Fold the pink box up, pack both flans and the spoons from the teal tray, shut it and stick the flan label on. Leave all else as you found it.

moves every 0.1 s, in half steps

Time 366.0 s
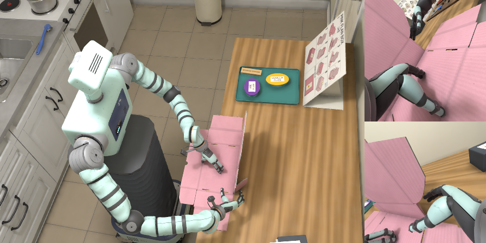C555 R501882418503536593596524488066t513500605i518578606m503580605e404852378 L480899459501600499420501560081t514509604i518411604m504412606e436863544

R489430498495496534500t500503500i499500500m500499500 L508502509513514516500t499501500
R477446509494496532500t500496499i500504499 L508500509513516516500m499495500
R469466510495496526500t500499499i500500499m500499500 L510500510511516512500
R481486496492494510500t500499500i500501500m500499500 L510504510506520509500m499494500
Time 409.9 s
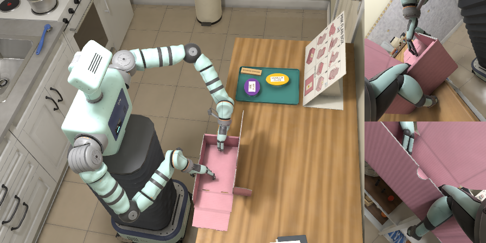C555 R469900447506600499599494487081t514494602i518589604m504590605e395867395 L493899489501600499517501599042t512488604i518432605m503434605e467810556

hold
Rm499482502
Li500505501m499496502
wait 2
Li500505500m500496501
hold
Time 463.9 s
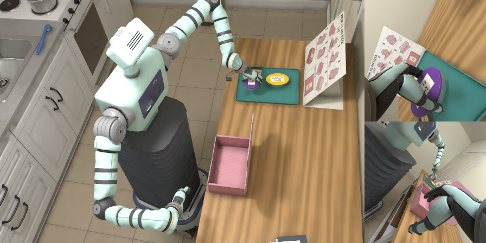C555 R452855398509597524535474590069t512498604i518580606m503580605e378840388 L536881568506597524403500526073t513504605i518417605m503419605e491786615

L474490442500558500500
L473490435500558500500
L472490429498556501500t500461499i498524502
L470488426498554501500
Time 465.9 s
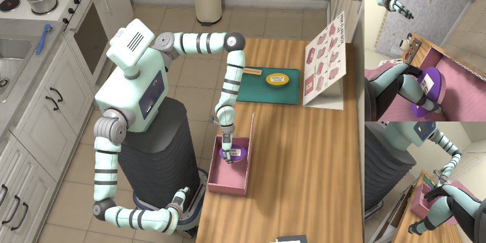C555 R452855398509597524535474590069t512498604i518580606m503580605e378840388 L502873458523597496518499598074t512504605i517416605m504419606e514783539

L483508410497502499500e474514415
L489520432
L493550459
L497574479
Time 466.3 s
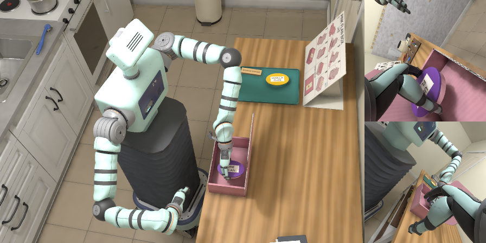C555 R452855398509597524535474590069t512498604i518580606m503580605e378840388 L500882444524597496519499598074t511504605i518416605m504419606e509789524

L501580493
L503574501
L503554505
L498534505t502471501i499517502m500512500
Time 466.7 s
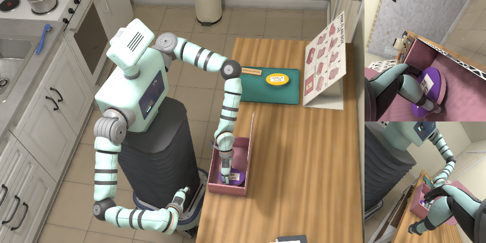C555 R452855398509597524535474590069t512498604i518580606m503580605e378840388 L500895443523597496519500598074t511504605i518416605m504419606e508805522

L498516505t500490501i500506501m500504500
L500502504t500501500i500499500m500499500
Lt500501500m500499500
Lt500501500i500499500m500498500
Lt500500501i499500500m500498500
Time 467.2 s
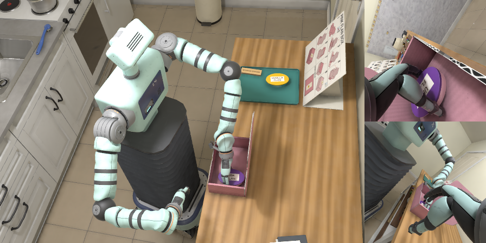C555 R452855398509597524535474590069t512498604i518580606m503580605e378840388 L500898443524597495519500598081t511508604i518413605m504417606e508808523

Lt500503499i500497499m500493499
Lt501506497i500494497m500492498
hold
Lt502504497
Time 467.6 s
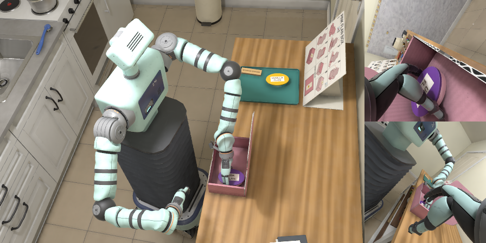C555 R452855398509597524535474590069t512498604i518580606m503580605e378840388 L500898443524597496519500598081t512514601i518408602m504409604e508808523

Lt501501500i500500501
Lt501499501
hold
Lt500499500
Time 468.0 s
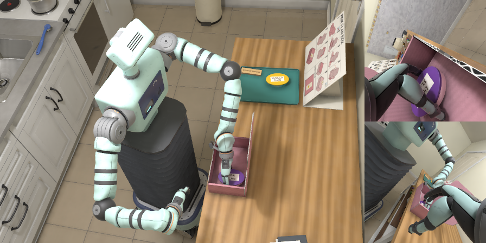C555 R452855398509597524535474590069t512498604i518580606m503580605e378840388 L500898443524597495519500598081t513514602i518407603m504408604e508808523

hold
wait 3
L502498504
hold
hold
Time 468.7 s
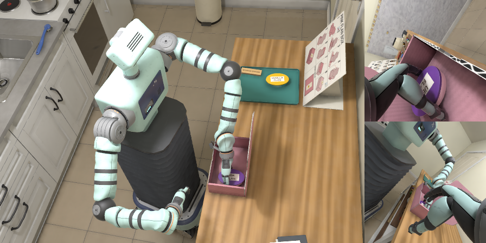C555 R452855398509597524535474590069t512498604i518580606m503580605e378840388 L500898443524597495519500598081t513513602i518408603m504408604e508808523

hold
L499460503i499501499
L498424505i499501499
L496408511i500500499e503408501
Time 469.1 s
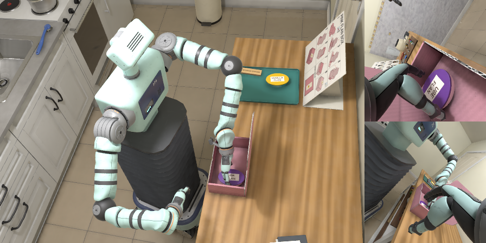C555 R452855398509597524535474590069t512498604i518580606m503580605e378840388 L500887444524597495519500598081t513513602i517411604m504408604e509801524

L498404519e501400511
L503422556e515426548
L510446598t500501500i500496498m500499500
L520474626495500503500
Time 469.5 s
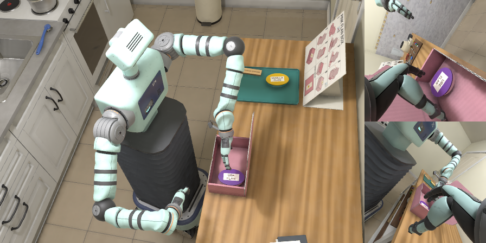C555 R452855397509597524535474590069t512498604i518580606m503580605e378840388 L501873455524597495518500598081t513513602i518411604m504408604e513785535

L527494641488502503500t500502499i500495497m500498499
L531502641486502503500
L531506636488500503500t500500499i500496498
L533506631490498503500t500502499i500494497m500498499
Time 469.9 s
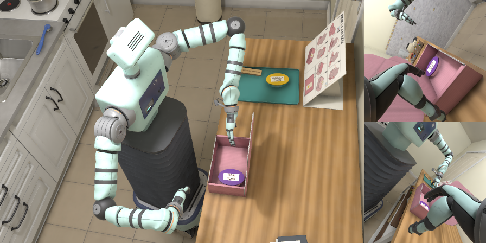C555 R452855398509597524535474590069t512498604i518580606m503580605e378840388 L509873488522596484519512598081t513515601i517410604m504406603e516790571

L534504628492498502500t500501499
L535506625494498501500t500503499i501493496m500498499
L538506622496498502500t500501499i501495497
L542506617499498503500t500502499i501494497m500499499
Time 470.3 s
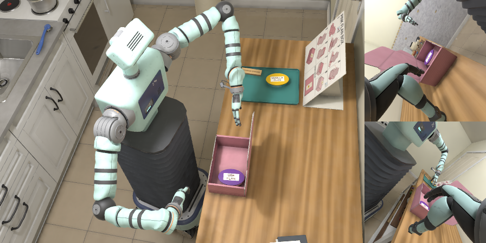C555 R452855398509597524535474590069t512498604i518580606m503580605e378840388 L517874514522596480517516597081t513517600i518407602m504404602e506788597

L550506611499496503500i500495497
L569508604503494501500
L589508599506492499500
L601506593506490499500e496492502
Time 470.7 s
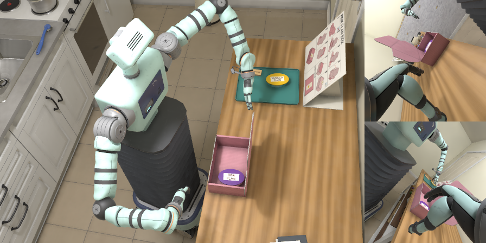C555 R452855398509597524535474590069t512498604i518580606m503580605e378840388 L531876534522596482513516598081t513518600i518405602m504404601e499783605

L606506588509490500500e504510498
L602506586511490499500e513516489
L591506585510490497500e513518489
L574508584508492498500e508522494
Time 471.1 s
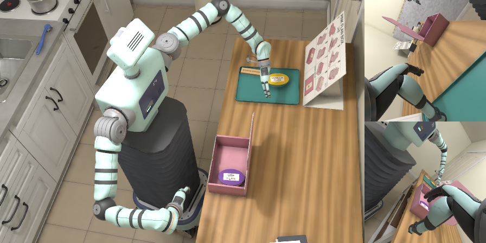C555 R452855398509597524535474590069t512498604i518580606m503580605e378840388 L556878555523597490506509599081t513518599i518405602m504404601e501786604

L559508585508494498500
L550508580508494498500
L545510578511494499500
L539512575511496499500
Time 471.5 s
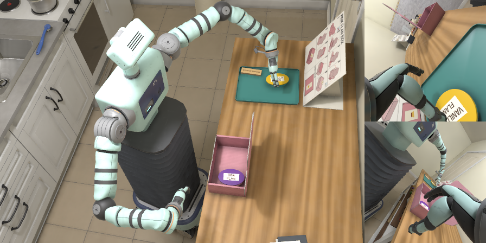C555 R452855398509597524535474590069t512498604i518580606m503580605e378840388 L567881573524597496502503600081t513518599i518405602m504404601e503792602

L531510567508496498500
L516506541
hold
hold
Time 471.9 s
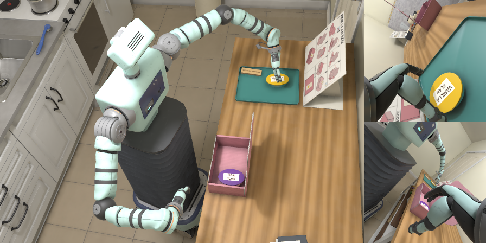C555 R452855398509597524535474590069t512498604i518580606m503580605e378840388 L570882581524597499501501600081t513518599i518405602m504404601e504796601

hold
hold
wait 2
L499498498
hold
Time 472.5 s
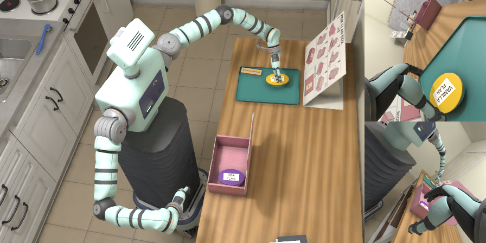C555 R452855398509597524535474590069t512498604i518580606m503580605e378840388 L570882580524597499501501600081t513518599i518405602m504404601e504796601

L497496499
hold
L498500501
L497526504502506499500
L498550505502512499500
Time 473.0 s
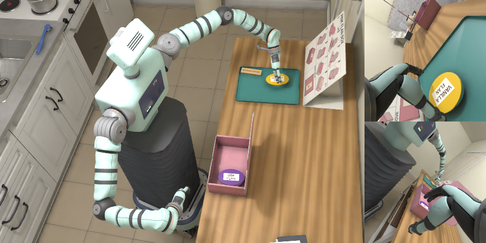C555 R452855398509597524535474590069t512498604i518580606m503580605e378840388 L570885581524597499503500600081t513518599i518405602m504404601e505798600

L500554504500510500500
L500544500
L498534501
L496524500
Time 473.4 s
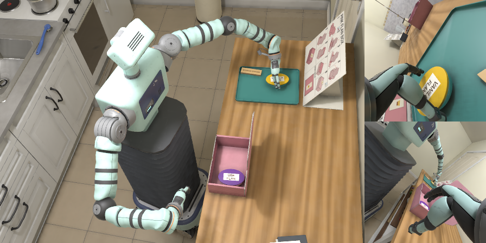C555 R453855398509597524535474590069t512498604i518580606m503580605e378840388 L570896581524597498507500600081t513518599i518405602m504404601e507809596

L496512500
hold
L498498501
Lt500497501i500505502m500502501
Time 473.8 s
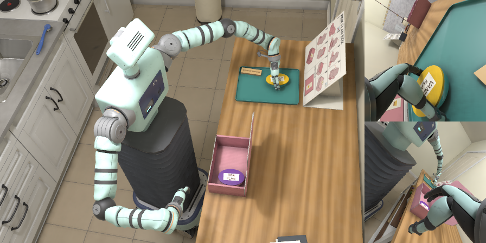C555 R452855398509597524535474590069t512498604i518580606m503580605e378840388 L570898581524597498507500600081t513518599i518405602m504404601e507811595

Lt500492504i500514503m500508504
Lt500489505i500516503m500511504
Lt500490504i500511501m500511503
Lt500499500i500497500m500510501
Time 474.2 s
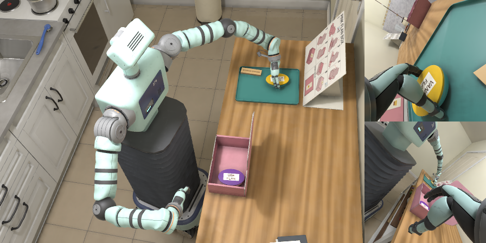C555 R452855398509597524535474590069t512498604i518580606m503580605e378840388 L570898581524597498507500600081t513511603i518419605m504415605e507811595

Lt500501499m500511500
Lt500488503i500513501m500503500
Lt501472504i500524500m500504500
L498492501t501459502i499529498m500508500
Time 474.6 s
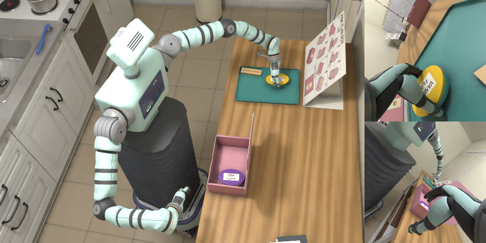C555 R452855398509597524535474590069t512498604i518580606m503580605e378840388 L570898581524597499507500600075t512509603i518422605m504421605e507811595

L497474499i499523499m500510500
L497450499t502461501i499525498m500512499
L497424499i499525499
L497410499
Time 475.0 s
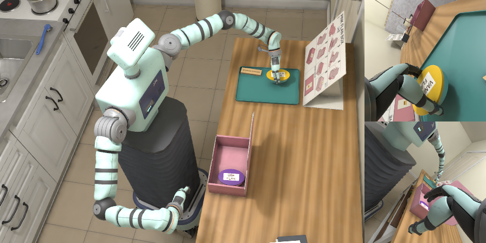C555 R453855398509597524535474590069t512498604i518580606m503580605e378840388 L570886581524597499507500600073t512507604i518421605m504421605e506802599

L496438500
L496476500
hold
hold
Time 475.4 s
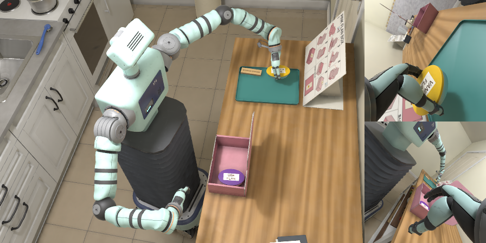C555 R452855398509597524535474590069t512498604i518580606m503580605e378840388 L570881581524597498507500600073t513507604i518421605m504421605e505796600

Re502498499 L458496465500502500500e488466512
L416492430500504500500e468444536
L400486415500504500500e464456540
L403486412500506500500e474466524
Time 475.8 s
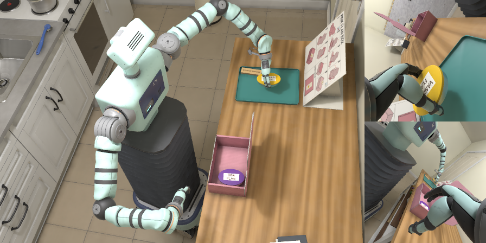C555 R452855398509597524535474590069t512498604i518580606m503580605e378840388 L554880566525597498509499600073t513507604i518421605m504421605e499788607

L411488410e487470506
L418488406498504501500e497472495
L422486405499504503500
L425486406499504503500
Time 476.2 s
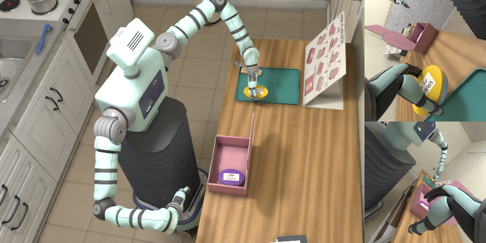C555 R452855398509597524535474590069t512498604i518580606m503580605e378840388 L536878546524597498512499599073t513507604i518421605m504421605e498781606

L426486405498506501500t502463501i499526499
L429482401
L434482401498504501500
L439482398500504500500
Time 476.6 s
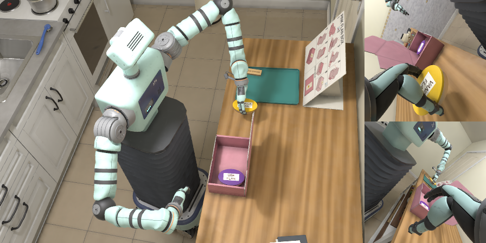C555 R452855398509597524535474590069t512498604i518580606m503580605e378840388 L523876526524597497515500599073t513507604i518421605m504421605e504776594

L443480397500504500500
L444478396498504501500
L453480390498504501500
L462486385
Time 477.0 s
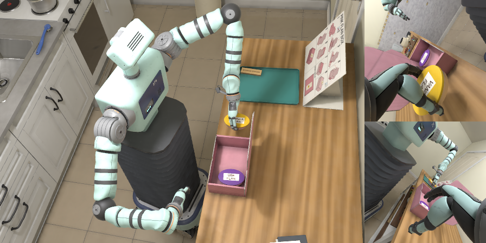C555 R452855398509597524535474590069t512498604i518580606m503580605e378840388 L511872499524597496517499598073t513507604i518421605m504421605e512772572

L470494379
L473502377498502501500
L478512392
L485524416497502499500
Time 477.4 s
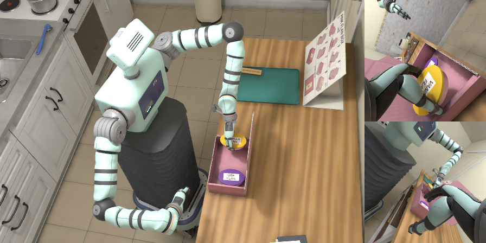C555 R452855398509597524535474590069t512498604i518580606m503580605e378840388 L506874476523597497518499598073t513507604i518421605m504421605e513774546

L491550451t502464502e502556441
L498572477e508574467
L499578494
L501576502
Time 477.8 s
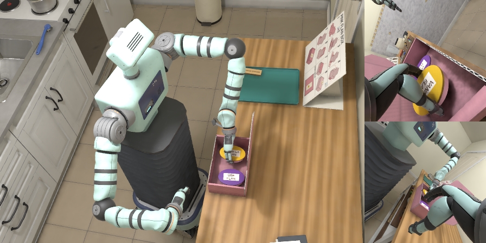C555 R452855398509597524535474590069t512498604i518580606m503580605e378840388 L505891468523597496519500598074t513508604i518421605m504421605e514789537

L504552503
L500534504t501473503i499520500m500509500
L498514505t500491502i500507501m500503500
L500502504t500501500i500499500m500499500
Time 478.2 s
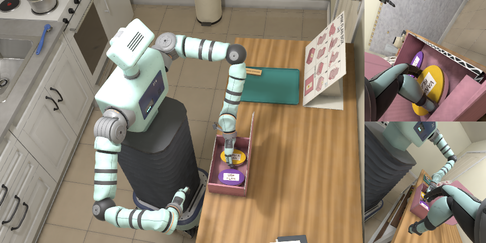C555 R452855398509597524535474590069t512498604i518580606m503580605e378840388 L505898468524597496519500598075t513509604i518421605m504420605e514797537

Lt500501499i500499500
Lt500501499i500499500m500498500
Lt501501499i500499500m500498500
Lt500505497i500494500m500493500
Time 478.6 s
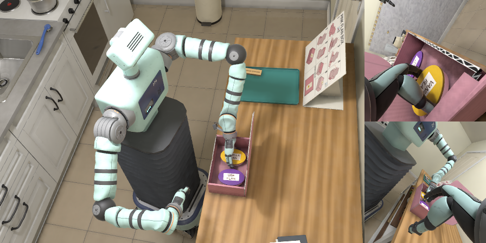C555 R452855398509597524535474590069t512498604i518580606m503580605e378840388 L505898469524597496519500598081t513511602i518418605m504418605e515798537

Lt500507496i500488497m500489498
Lt500505498i499488497
Lt501502500i499495499m500495499
Lt502499501
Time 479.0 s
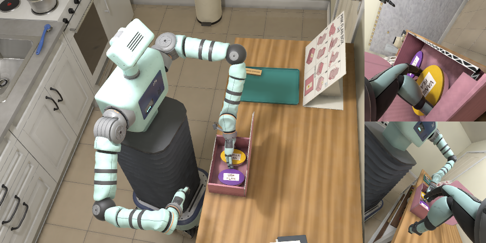C555 R452855398509597524535474590069t512498604i518580606m503580605e378840388 L505898469524597495519500598081t514517600i518406602m504408604e515798537

Lt501497502i500503501
Lt499496501
Lt498497501
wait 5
L500498504
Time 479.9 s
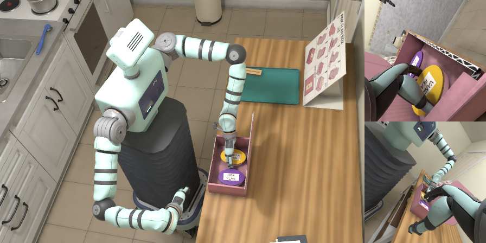C555 R452855398509597524535474590069t512498604i518580606m503580605e378840388 L505898469524597495519500598081t513513602i518409603m504408604e515798537

hold
hold
hold
L499460503
L497422504
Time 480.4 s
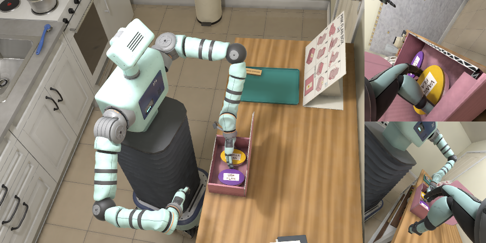C555 R452855398509597524535474590069t512498604i518580606m503580605e378840388 L505895469524597495519500598081t513513602i518409603m504408604e515795538

L496406506
L498404519
L506422557
L514448598t500498501i500503501m500503501e499448589
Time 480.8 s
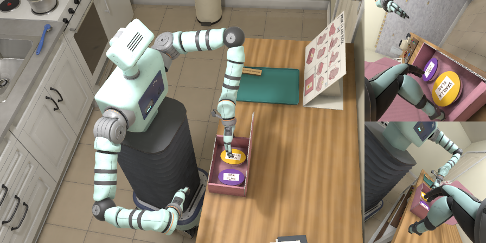C555 R452855397509597524535474590069t512498604i518580606m503580605e378840388 L505876475524597495519500598081t513513602i518408603m504408604e513777545

L524476622494504505500t500497501i500502501m500502500
L533498631488506508500t500488503i500508503m500505501
L537506635488506508500t500497502i500503502
L537508634490506507500t500497502
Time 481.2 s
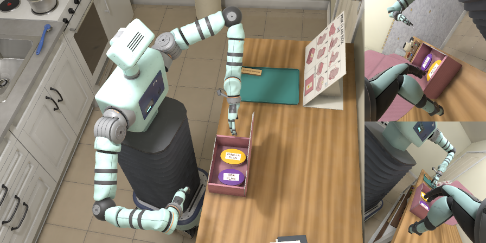C555 R452855398509597524535474590069t512498604i518580606m503580605e378840388 L511873498520597489521507597081t513507604i518413605m504411605e512779579

L536508632496506506500t500498500i500504500m500506500
L537508634501506506500t500490501m500502500
L537506634504504505500t500498500i500499499m500502500
L536506636509502505500t500499499i500498498m500502500e448500566
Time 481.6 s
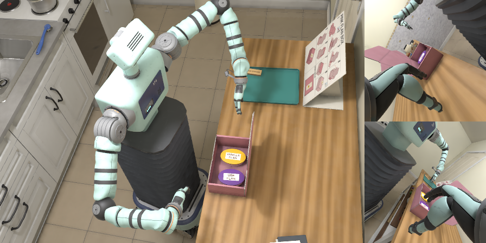C555 R452855398509597524535474590069t512498604i518580606m503580605e378840388 L519875526515598485525511596071t513501606i517420607m504416605e500782604

L536508636513502503500t500503499e449504559
L536508636514502502500e456506546
L535508634517502503500e467502532
L534508628519502502500
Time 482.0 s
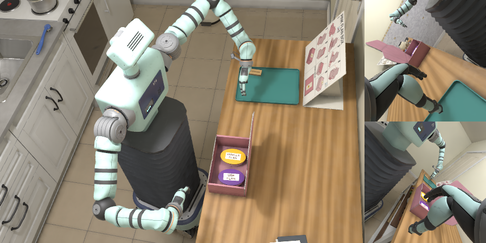C555 R452855398509597524535474590069t512498604i518580606m503580605e378840388 L527877559513599494527502596072t513504605i517420607m504418605e490782614

L531508618516500501500t500496501i500495499m500502500
L527510609516500501500t501484501i500502500m500506500
L525512601515500499500t500501499i500498498m500499500
L524512595515500499500t500504499m500498500
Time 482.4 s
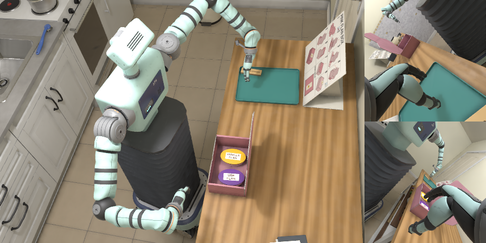C555 R452855398509597524535474590069t512498604i518580606m503580605e378840388 L534880584512599504527492596061t513495606i517421607m504421605e488783617

L521514588515500499500
L517514576513500498500
L511508546508500498500t500502500
L503500516
